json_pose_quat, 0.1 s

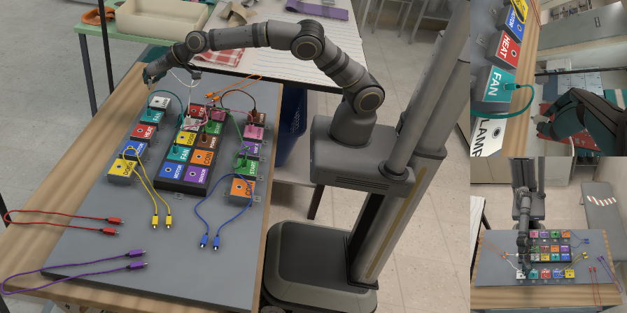R 723 36 142, 42 -39 -82, 76 65 8, 2, tips 14 28 104, 13 49 105, 5 38 53. Base. Camera 346 1114 780, 6 -77 -63, -99 -15 9
{"arm": {"position": [0.723, 0.036, 0.142], "rotation": [0.287, 0.410, 0.861, -0.093], "gripper": 0.002, "thumb": [0.014, 0.028, 0.104], "index": [0.013, 0.049, 0.105], "middle": [0.005, 0.038, 0.053]}, "base": [0.000, 0.000, 0.000]}

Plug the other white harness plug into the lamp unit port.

{"arm": {"position": [0.711, 0.014, 0.126], "rotation": [0.292, 0.359, 0.863, -0.204], "gripper": 0.000, "thumb": [0.016, 0.047, 0.097], "index": [0.016, 0.029, 0.096]}}
